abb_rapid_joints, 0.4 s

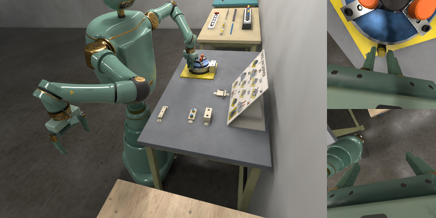R joints 83 17 78 118 39 139 -7, 162 -579 274, 0 0 -100, 0 -100 0, 110. L joints 32 95 -66 129 87 -69 125, 249 413 76, 0 -1 -100, 91 -42 0, 26. Torso joints 419. Base. Camera 732 -873 805, -40 67 -63, 89 44 -10
T_ROB_R: MoveAbsJ [83.0,17.2,77.5,117.8,38.6,139.3,-7.0], vmax, fine, tool0;
T_ROB_R: g_MoveTo 110.0;
T_ROB_L: MoveAbsJ [31.7,94.9,-66.1,129.2,86.6,-68.5,125.4], vmax, fine, tool0;
T_ROB_L: g_MoveTo 26.4;
Set_torso [418.9];
Set_base [0.0,0.0,0.0];

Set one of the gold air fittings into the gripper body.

T_ROB_L: MoveAbsJ [33.5,97.7,-62.9,132.4,92.2,-72.3,125.6], vmax, fine, tool0;
T_ROB_L: g_MoveTo 34.4;
